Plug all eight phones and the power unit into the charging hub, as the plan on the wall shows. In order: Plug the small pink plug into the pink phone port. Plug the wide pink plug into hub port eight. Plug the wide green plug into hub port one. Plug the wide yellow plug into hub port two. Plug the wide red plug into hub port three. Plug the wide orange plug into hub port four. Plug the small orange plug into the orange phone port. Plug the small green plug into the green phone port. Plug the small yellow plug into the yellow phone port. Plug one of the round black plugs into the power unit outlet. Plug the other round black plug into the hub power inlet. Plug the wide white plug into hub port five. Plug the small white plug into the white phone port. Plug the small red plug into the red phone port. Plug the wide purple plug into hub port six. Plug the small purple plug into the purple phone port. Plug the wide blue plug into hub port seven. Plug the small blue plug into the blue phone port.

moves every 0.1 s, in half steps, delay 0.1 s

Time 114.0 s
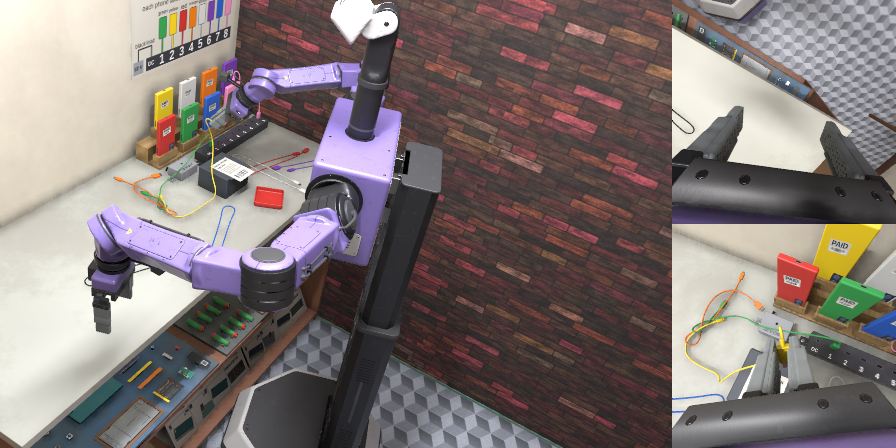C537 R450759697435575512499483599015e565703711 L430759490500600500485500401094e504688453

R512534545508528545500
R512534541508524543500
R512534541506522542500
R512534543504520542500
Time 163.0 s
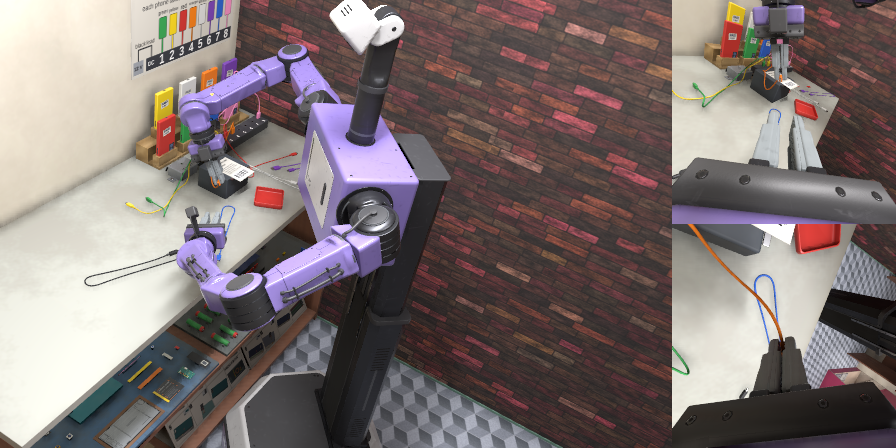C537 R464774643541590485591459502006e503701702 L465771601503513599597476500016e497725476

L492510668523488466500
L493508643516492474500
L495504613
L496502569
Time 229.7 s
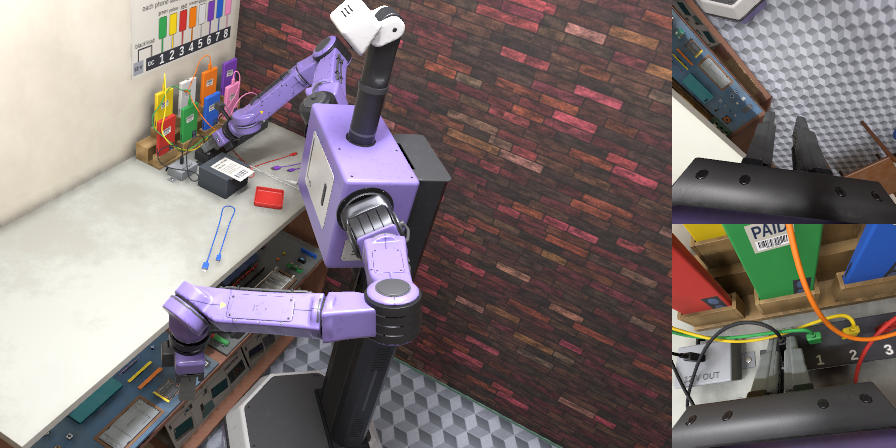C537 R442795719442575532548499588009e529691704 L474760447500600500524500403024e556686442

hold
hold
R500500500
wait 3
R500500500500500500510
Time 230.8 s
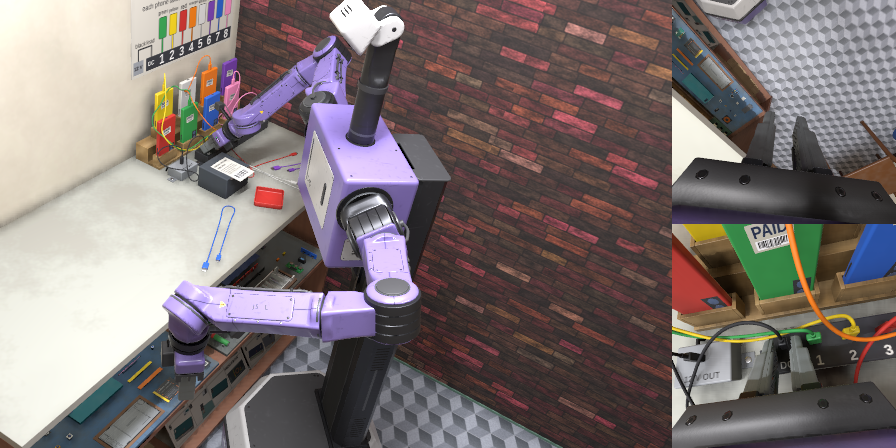C537 R442795719442575532548499588019e530691704 L474760448500600500524500403024e556686442

R547448461501500486500
R563430442505500469503
R565428426506498453500
R562436416504496441500
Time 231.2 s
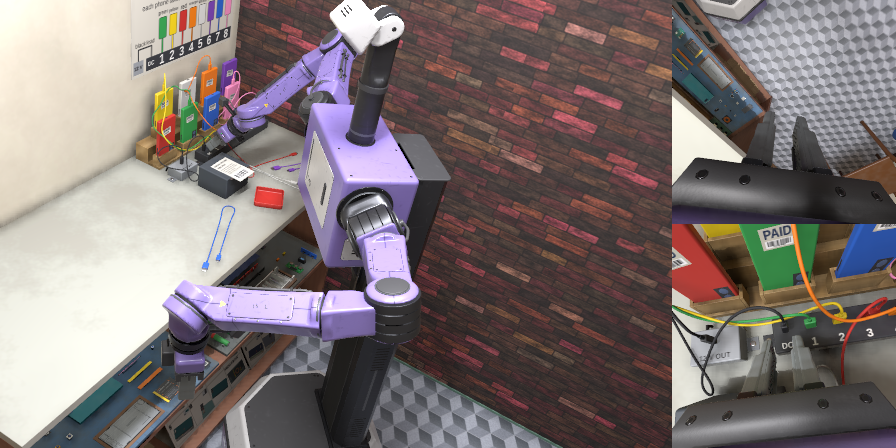C537 R449787713449579533548494588022e533684702 L474759448500600500524500403024e556686442

R554452411498492434500e451410467
R550464411491488429500
R546472411481482429500
R544476409472476432500
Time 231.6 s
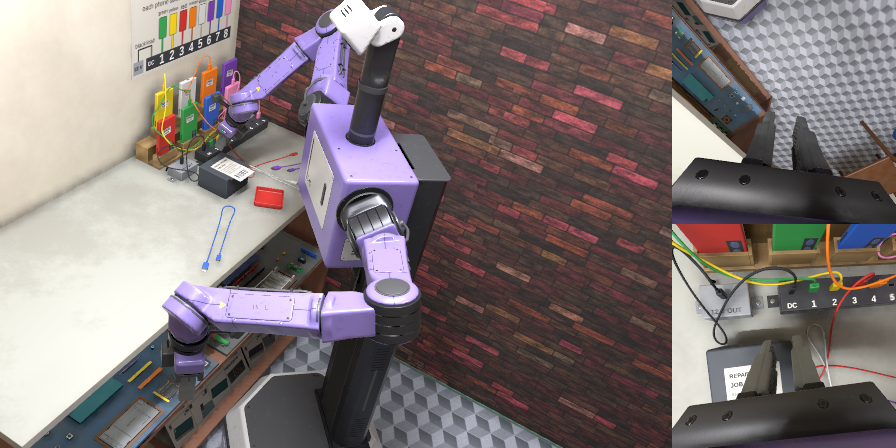C537 R457779700477592532540479589022e528669697 L474760448500600500524500403024e556686442

R541482406462470437500
R539488402452462442500e472510505
R536500408453464452500
R527512423461470468500
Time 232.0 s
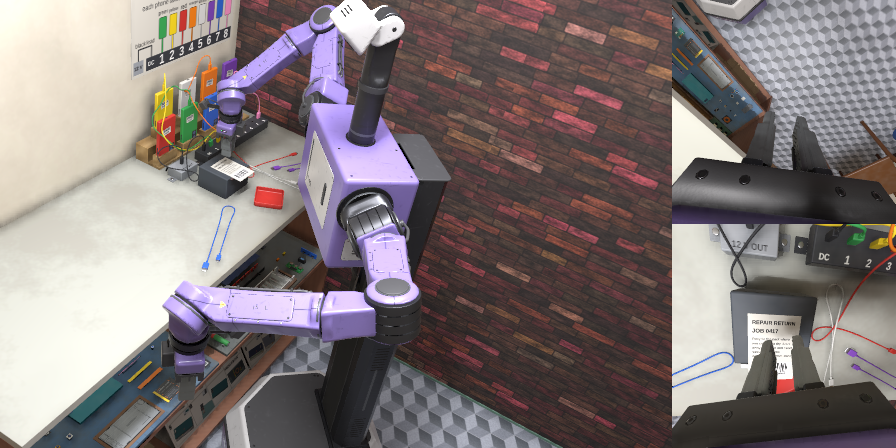C537 R464776686505599513518487597022e523667696 L474760448500600500524500403024e556686442

R519518446474480480500
hold
hold
hold
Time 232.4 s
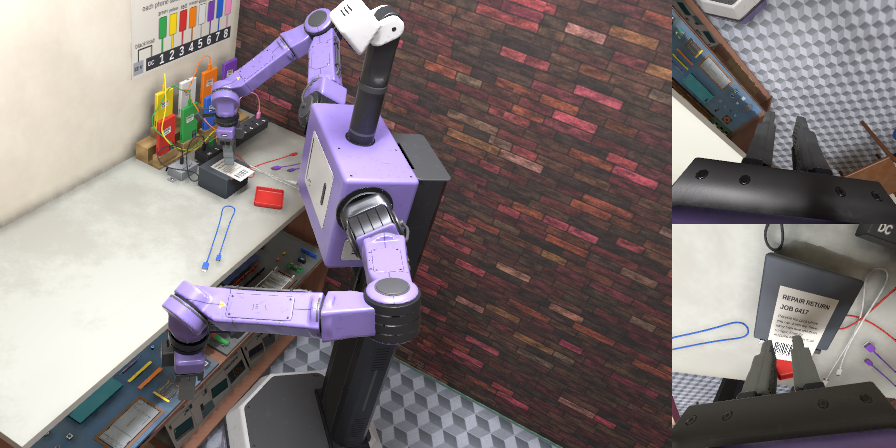C537 R467778678516599500507499600022e520670698 L474760448500600500524500403024e556686442

hold
R500500498498500500500
hold
R500500500
hold
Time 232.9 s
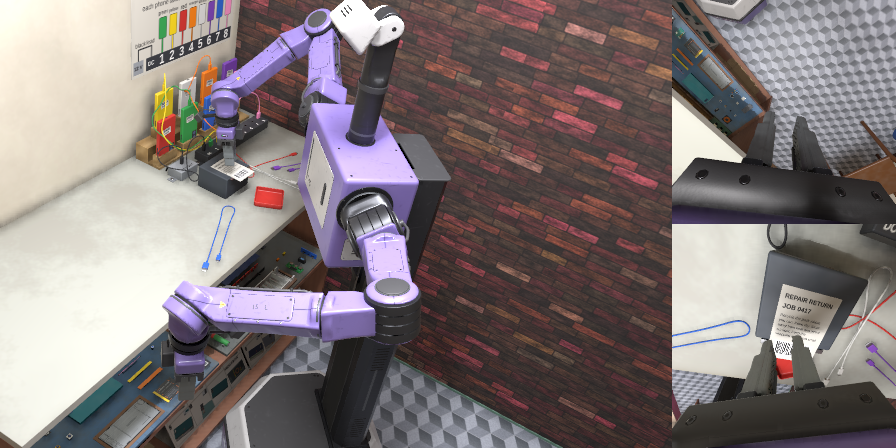C537 R467778677516599499506500600022e520671698 L474760448500600500524500403024e556686442

hold
B500500495
B500500483
B500500466
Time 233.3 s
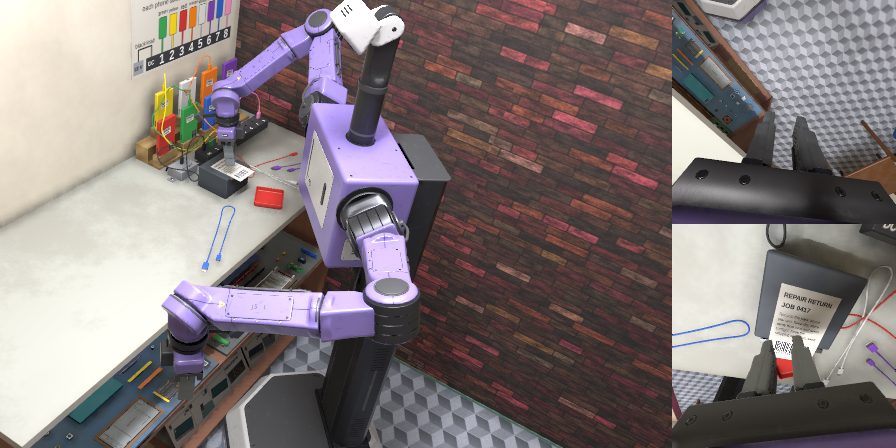C537 R468778678516599499507500600022e520671698 L473760448500600500524500403024e555686442

R502502502 L498498502 B500500450
R502502504 L496498504 B500500438
B500500431
B500500428
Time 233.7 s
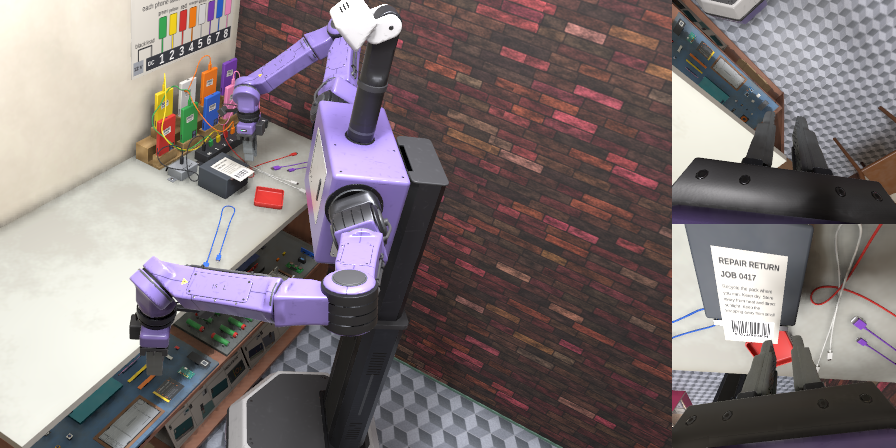C537 R484779691516599496522500598022e536671702 L455759462500600500509500400024e538685444

B500500429
B500500434
B500500444
B500500457
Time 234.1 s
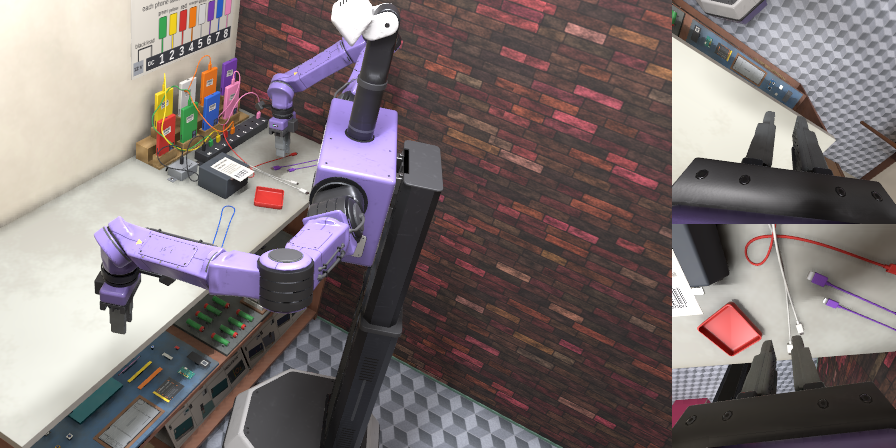C537 R508779703515599493541500591022e562671703 L434759485500600500489500401024e511685451

B500500473
L502500498
R498498498 L502500496
hold
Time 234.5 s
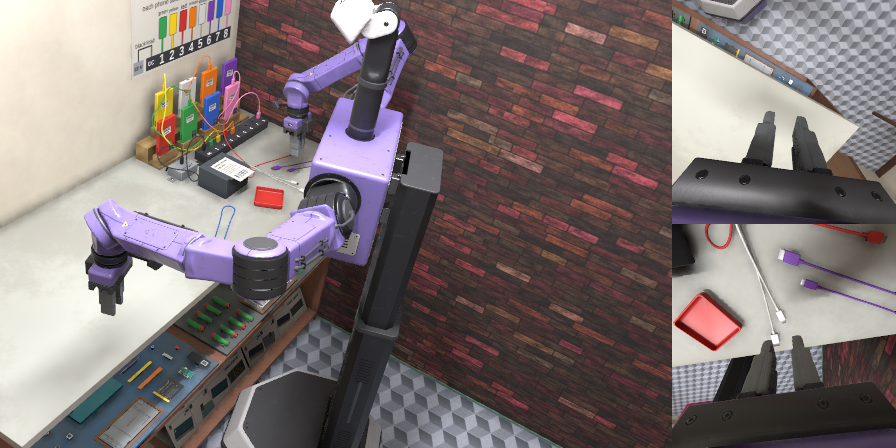C537 R517779706514599492547500588022e573671702 L428759494500600500482500402024e500685455

R498500498
hold
L500500500
hold
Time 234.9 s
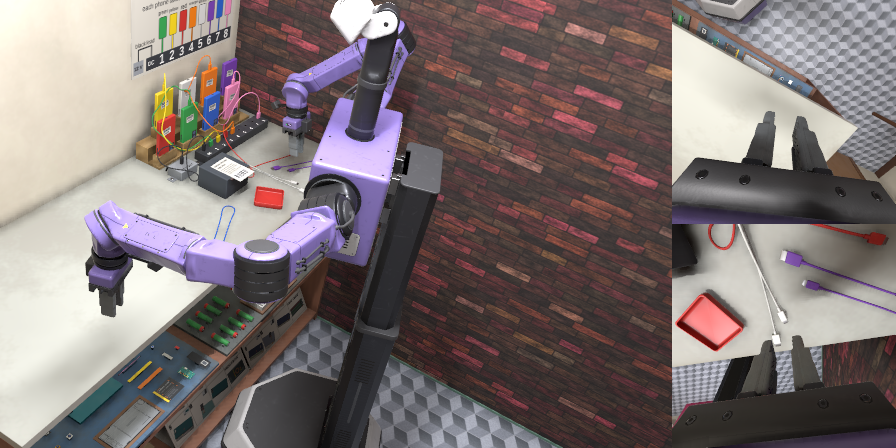C537 R516779706514599492547500588022e573671703 L428759493500600500482500402024e501685455

hold
R506536495503484508496 L500500500
R511572493506468518500
R515602491508456523500e491526515
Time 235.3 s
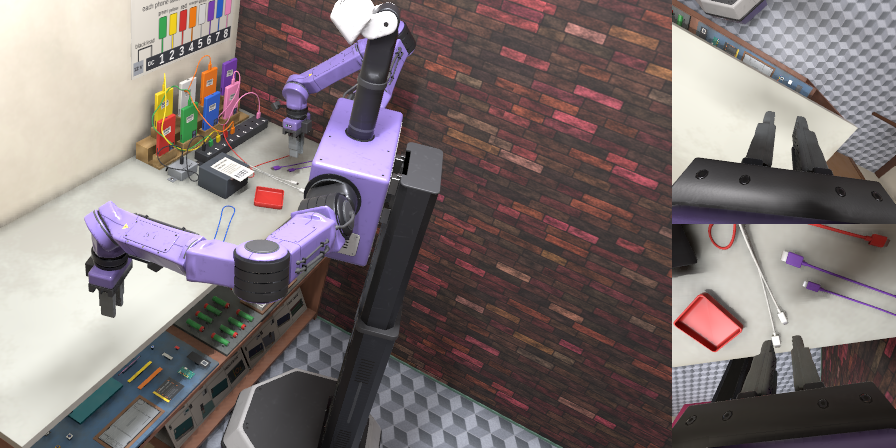C537 R516781705513599493544500590018e573671703 L428760493500600500483500402024e501685455

R515606491508454525500e488528517
R511578489508464519500
R507544491
hold
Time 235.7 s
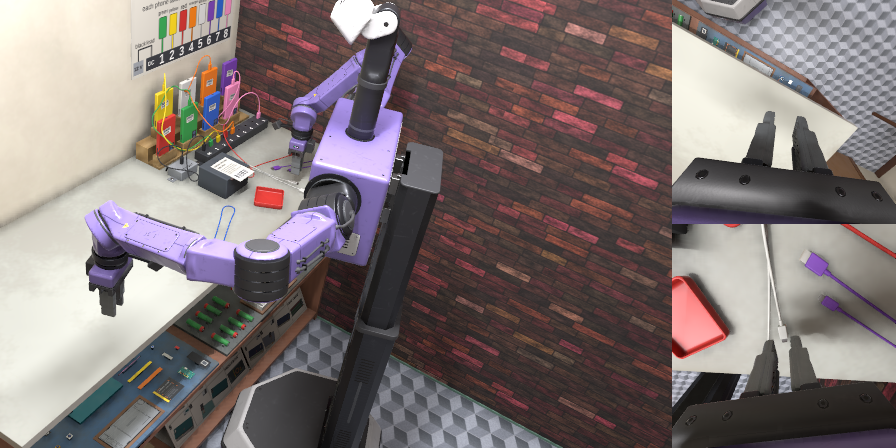C537 R519796704502600499522500597018e571676705 L428759493500600500483500402024e501685455

hold
R500502500
hold
R500504500
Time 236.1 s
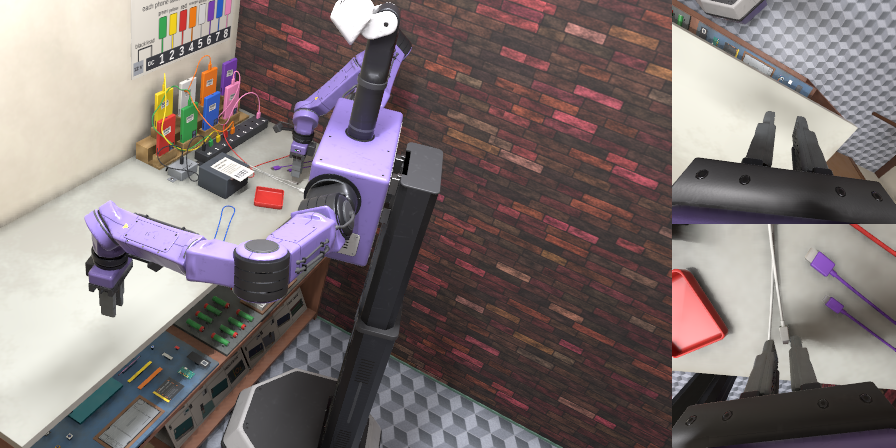C537 R519797704500600500520500598018e571676706 L428759493500600500483500402024e501685455

R508518499500506502500
R514534499498510502500
R514544499498510502500
R510544501
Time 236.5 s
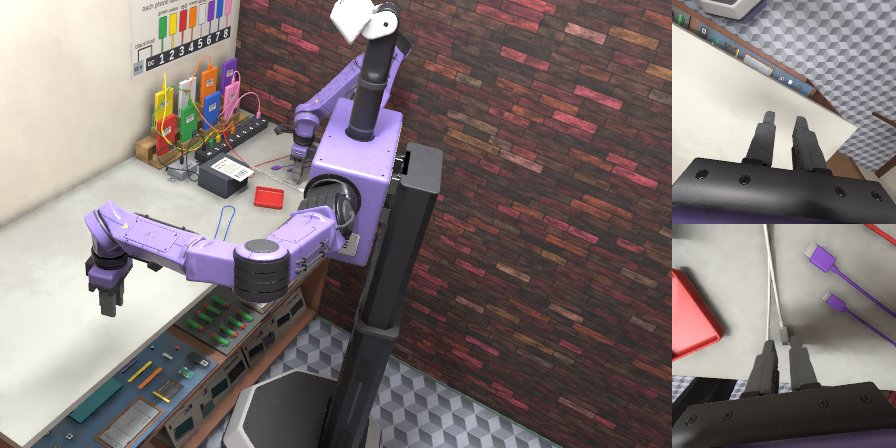C537 R520800704500600500523500597018e571677706 L428759493500600500483500402024e501685455

R504536502
R502526500
R500516498
R500508500502500500482
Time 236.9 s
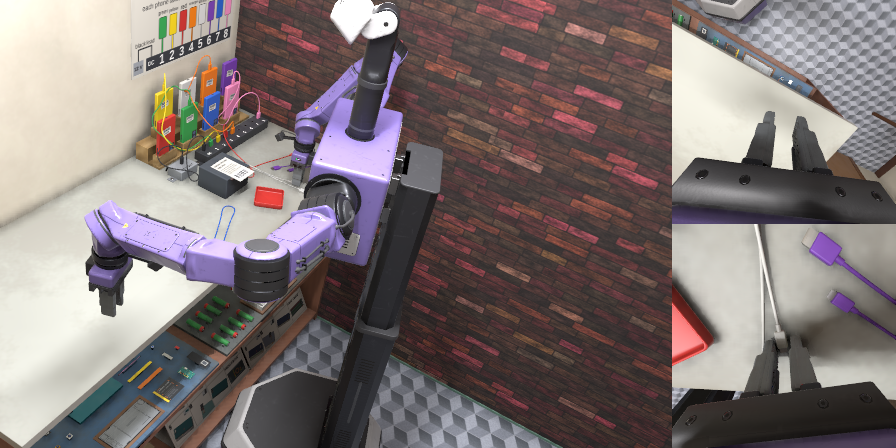C537 R521806704499600499525501597018e570682708 L428759493500600500483500402024e501685455

hold
hold
R500500500
R500498500
R498490496500504500500
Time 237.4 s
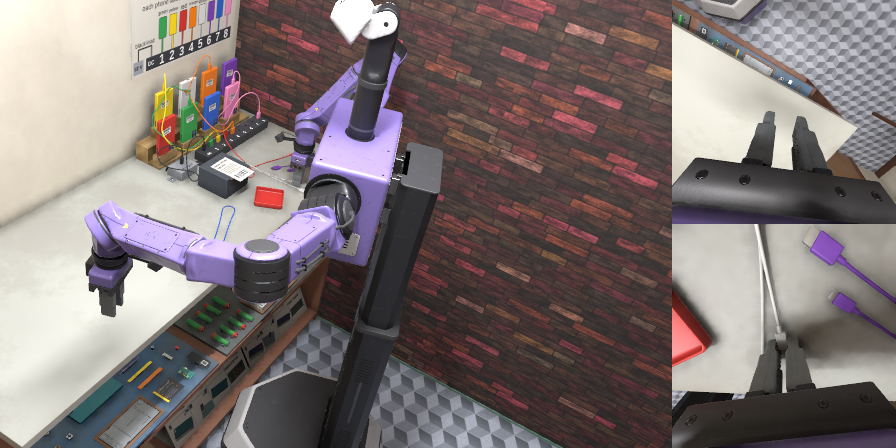C537 R521806704499600500525500597012e569683708 L428759493500600500483500402024e501685455

R495480490500512500500
R483476471500530500500
R471480452500548500500e496506502
R464496441500558500500
